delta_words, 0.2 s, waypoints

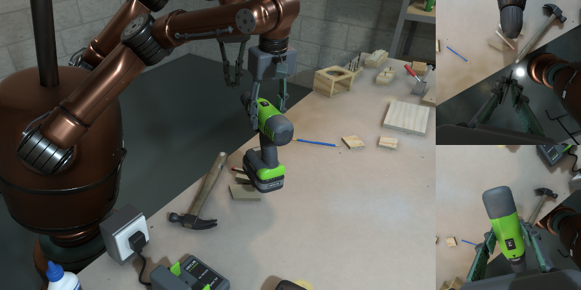R 110 453 752, -2 100 4, -93 0 -35, 56. L 34 446 971, 1 100 -1, -100 1 -10, 15. Camera 722, -1 58 81, 100 2 0

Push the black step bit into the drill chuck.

R left 1 up 5 tipaway 0 close 9 L left 7 up 9 near 18 ccw 14 close 15
